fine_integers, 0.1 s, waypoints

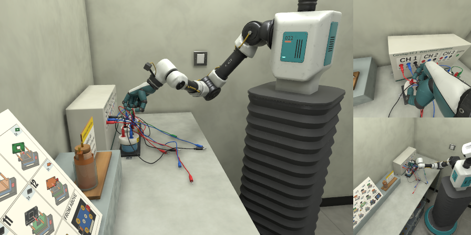R 479 -464 190, 46 15 -87, 26 -97 -3, 13, tips 17 27 107, 17 67 108, 6 43 74, -10 40 66, -21 40 60. Base. Camera 1078 350 512, -69 -65 -33, -69 73 0
47871,-46420,18991,-29296,-3701,-7513,1321,1731,2686,10674,1746,6688,10791,629,4328,7384,-999,4000,6617,-2104,3951,5965,0,0,0

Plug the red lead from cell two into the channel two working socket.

47968,-46397,18935,-29276,-3649,-7521,1349,1700,2792,10698,1750,6683,10812,629,4344,7384,-1003,4005,6635,-2104,3927,5798,4958,5983,-1
